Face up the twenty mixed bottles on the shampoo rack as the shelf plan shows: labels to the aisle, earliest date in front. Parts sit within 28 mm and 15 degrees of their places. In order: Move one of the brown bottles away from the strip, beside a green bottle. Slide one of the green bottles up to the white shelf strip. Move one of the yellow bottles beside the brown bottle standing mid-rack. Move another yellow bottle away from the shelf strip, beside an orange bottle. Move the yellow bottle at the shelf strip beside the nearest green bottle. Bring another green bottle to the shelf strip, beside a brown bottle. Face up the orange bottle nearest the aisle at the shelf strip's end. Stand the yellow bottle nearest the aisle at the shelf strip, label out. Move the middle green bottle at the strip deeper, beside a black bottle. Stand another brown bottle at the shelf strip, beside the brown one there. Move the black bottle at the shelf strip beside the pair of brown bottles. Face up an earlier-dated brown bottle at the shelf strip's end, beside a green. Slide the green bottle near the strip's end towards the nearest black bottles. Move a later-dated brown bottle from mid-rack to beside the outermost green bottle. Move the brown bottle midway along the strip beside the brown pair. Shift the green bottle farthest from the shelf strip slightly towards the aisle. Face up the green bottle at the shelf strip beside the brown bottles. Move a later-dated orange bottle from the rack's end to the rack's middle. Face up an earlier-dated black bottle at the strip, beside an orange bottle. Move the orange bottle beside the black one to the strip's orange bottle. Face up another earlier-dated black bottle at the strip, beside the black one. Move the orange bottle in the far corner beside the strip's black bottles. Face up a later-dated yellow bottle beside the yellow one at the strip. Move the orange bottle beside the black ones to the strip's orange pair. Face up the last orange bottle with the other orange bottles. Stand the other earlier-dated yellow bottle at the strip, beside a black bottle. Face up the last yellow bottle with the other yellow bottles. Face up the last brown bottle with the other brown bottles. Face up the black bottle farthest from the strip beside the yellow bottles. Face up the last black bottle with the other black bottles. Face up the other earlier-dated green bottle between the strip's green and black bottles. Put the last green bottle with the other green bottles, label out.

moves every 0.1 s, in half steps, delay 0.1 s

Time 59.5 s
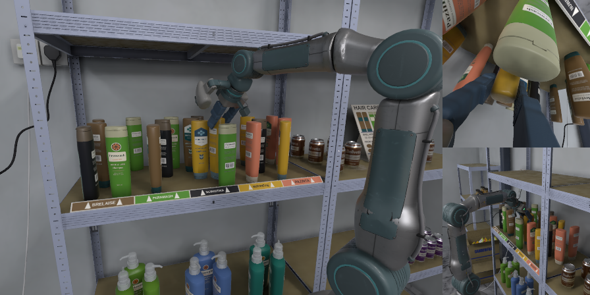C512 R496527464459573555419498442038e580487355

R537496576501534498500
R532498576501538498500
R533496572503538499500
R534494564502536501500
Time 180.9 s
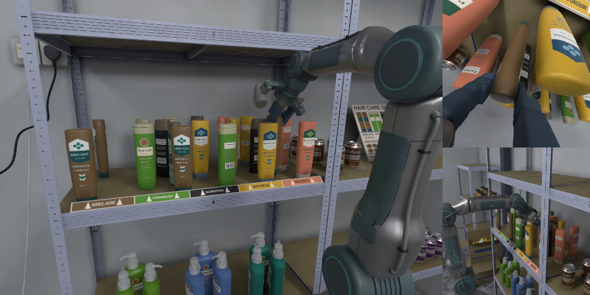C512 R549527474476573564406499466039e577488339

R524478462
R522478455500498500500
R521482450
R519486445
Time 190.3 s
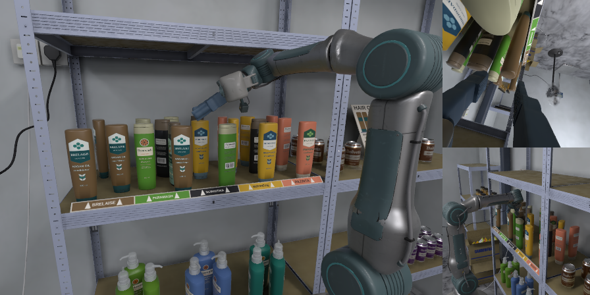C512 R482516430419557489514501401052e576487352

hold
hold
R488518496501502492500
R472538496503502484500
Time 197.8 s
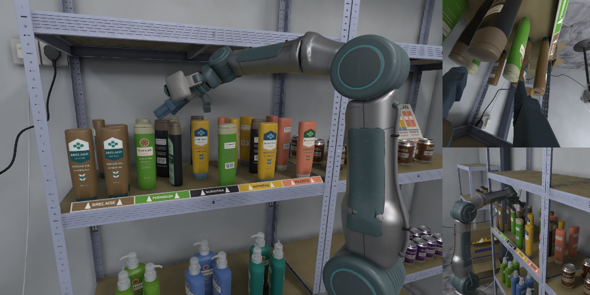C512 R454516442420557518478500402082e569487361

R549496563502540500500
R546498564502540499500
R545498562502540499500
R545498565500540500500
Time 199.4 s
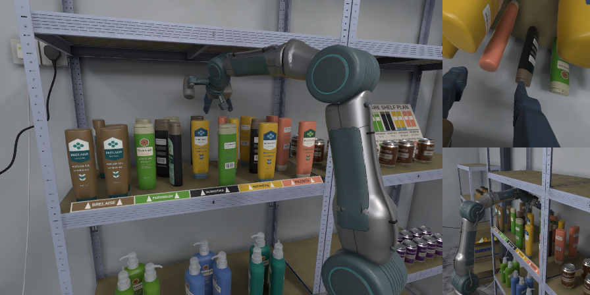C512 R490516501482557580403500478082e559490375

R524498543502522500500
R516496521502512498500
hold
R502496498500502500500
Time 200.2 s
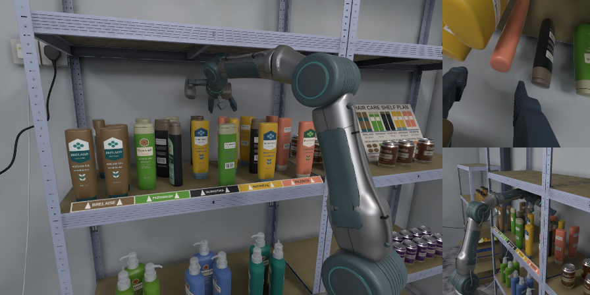C512 R493516507491557581401501488082e556492379

B500520500
B500534500
R493498495 B500546500
B500555500
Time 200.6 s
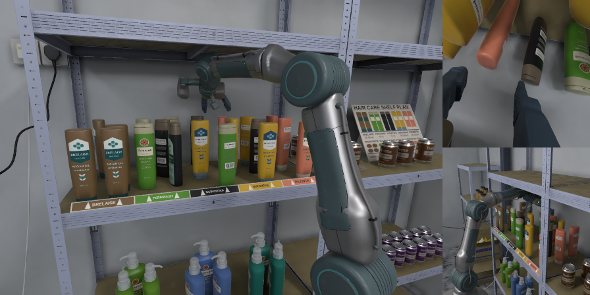C512 R482516503490557581401500488082e544492376

B501561500
B501563500
B500561500
B500555501
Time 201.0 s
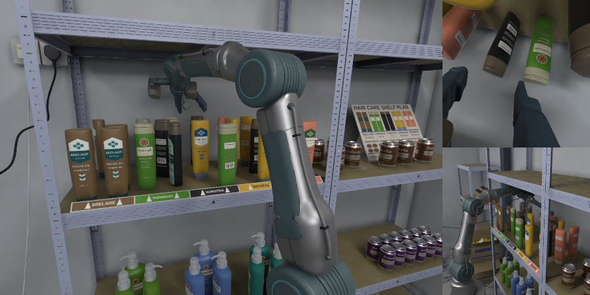C512 R456516496491557581401501488082e519492368

B500546501
B500535500
B500521500
hold
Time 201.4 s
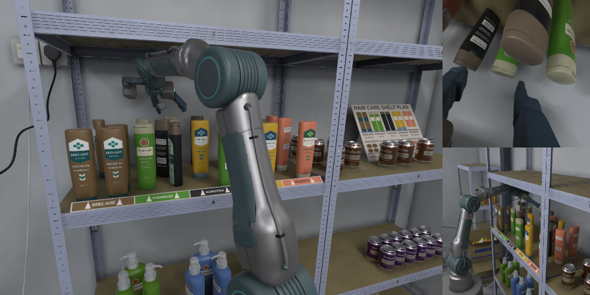C512 R441516492491557582401501488082e504492364

hold
hold
hold
R505512509494500499500
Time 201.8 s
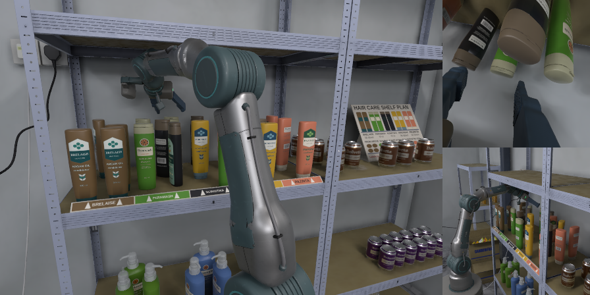C512 R441516492491557581401501488082e504492364

R513526522488500498500
R510538530484500500500
R502542529482500499500
R498538528482500498500
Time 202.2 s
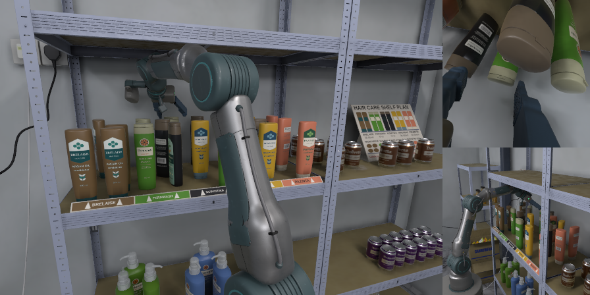C512 R443523497491566575401500488082e501495371

R499534526482500498500
R501528520486500498500
R506522515490500499500
R509516509492500499500
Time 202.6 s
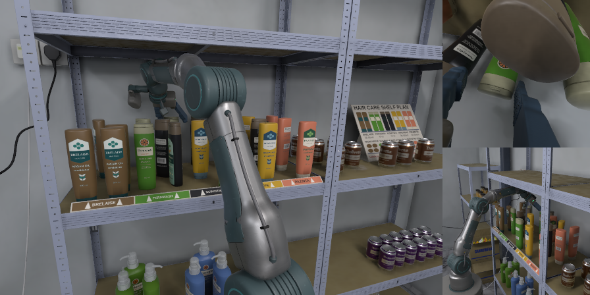C512 R443530502492573567401500488082e497499380

R511510508
R509506505498500500500
R506500501
hold
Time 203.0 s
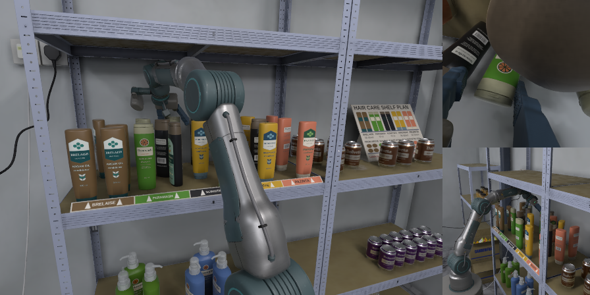C512 R444532504492575566401500488082e497500381

R503496496500500500460
R502496498500500500460
R502496498500500500460
R502496498500500500460
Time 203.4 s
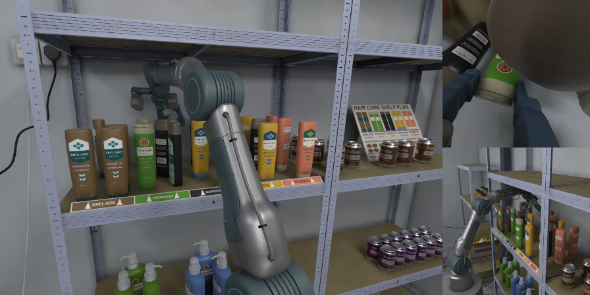C512 R444532504493575566401500488063e497500382

R504494499500500500490
R504482499500500500490
R503470496500500500490
R503474496
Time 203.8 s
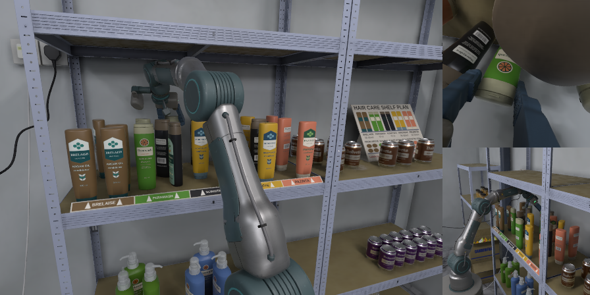C512 R444529504492576565401500488063e497500382

R502486496
hold
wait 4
R500494498
hold
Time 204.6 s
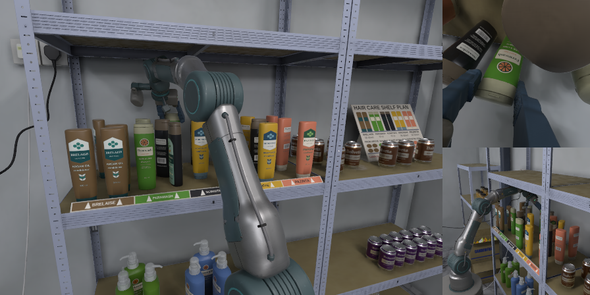C512 R444528504492575565401500488063e497500382

hold
hold
R513496490502506498500
R525496481502514498500
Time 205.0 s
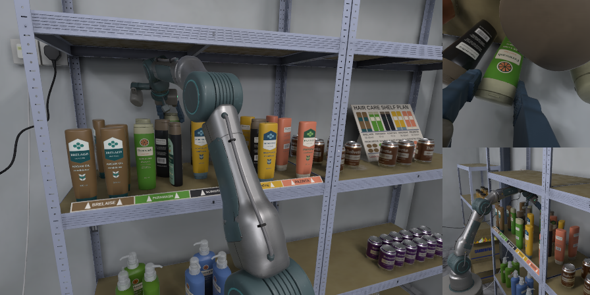C512 R444528504493575565401500488063e497500382

R531494475502518498500
R532496475502520498500
R525504481500516498500
R516508486500510498500
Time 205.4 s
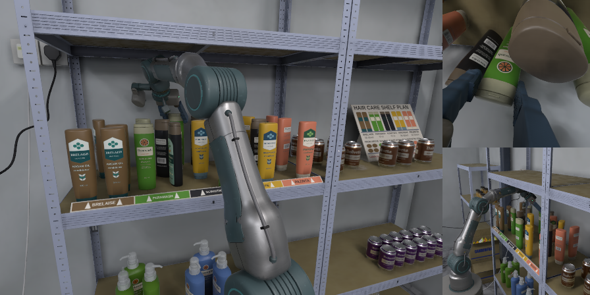C512 R449529499502574567400501501063e498497377

R508510492
R504508494
R504506496
R504506498
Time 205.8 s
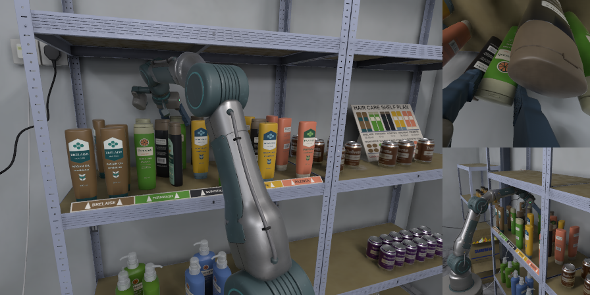C512 R450531498504574567400502504063e499497376

hold
hold
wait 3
R498498498500500500514
R494498498500500500512
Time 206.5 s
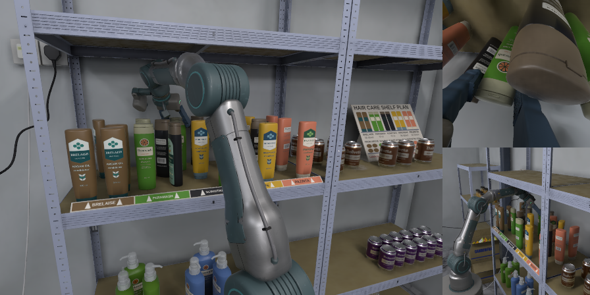C512 R451532498504574567400502504063e499497376

hold
hold
hold
hold
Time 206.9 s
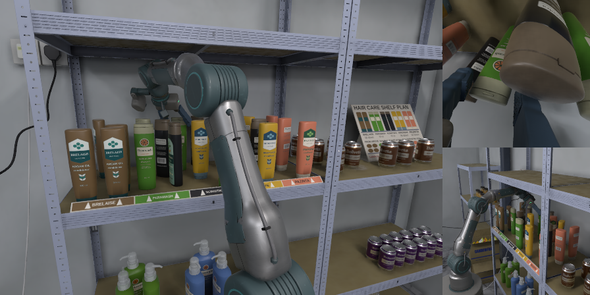C512 R450532498504574567400502504075e498497377

hold
R502480486506500502500
R502460472514500502500
R501444460520500500500
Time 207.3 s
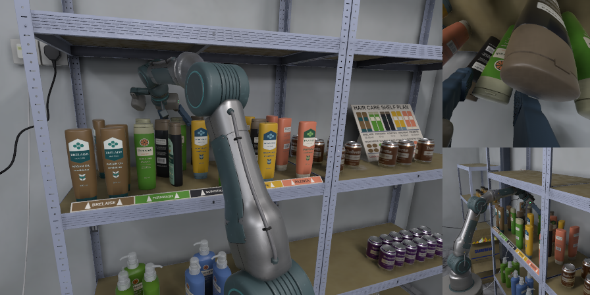C512 R450529496504571570400501504075e500495373

R499446460522500500500
R501448462522502500500
R507450460520504500500
R523464455514514500500
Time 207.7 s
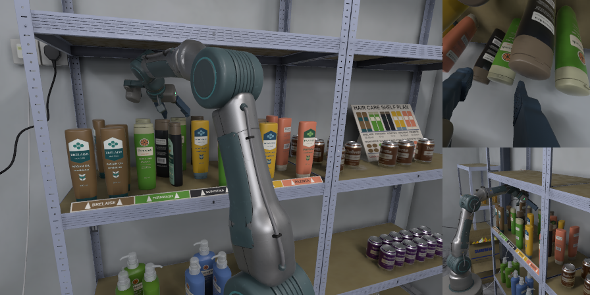C512 R450518488505560580400501506075e505491362

R538480451506526500478
R549492449502534500500
R556496447500538500500
R561498445500540500500
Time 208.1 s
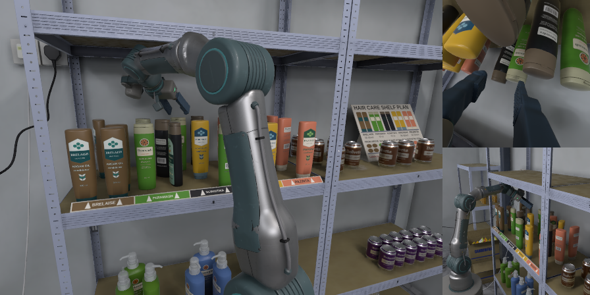C512 R458516477522557579404500527053e507490356

R564500445500542500500
R563498446500542500500
R564498447497542499500
R567500447497542499500
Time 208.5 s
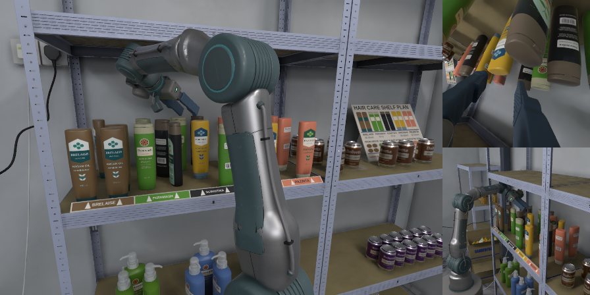C512 R471516466544557570416499554053e509489354

R566500448497542499500
R568498447499542498500
R568498447499540498500
R568498449499540499500
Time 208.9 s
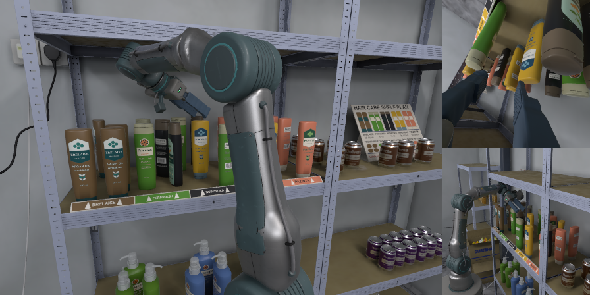C512 R485516456562557554434500575053e510489353

R565498453499538502500
R553500463497532500500
R541500470498524499500
R522500483
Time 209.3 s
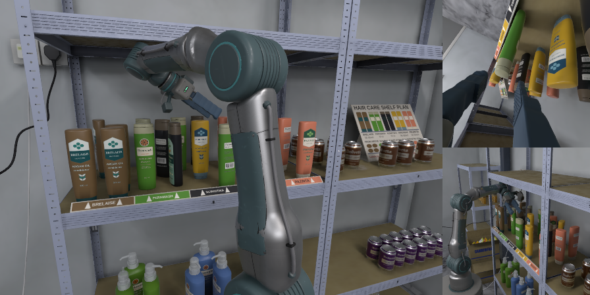C512 R496516448572557539453500588053e511488352

hold
R502498496500502500500
hold
hold
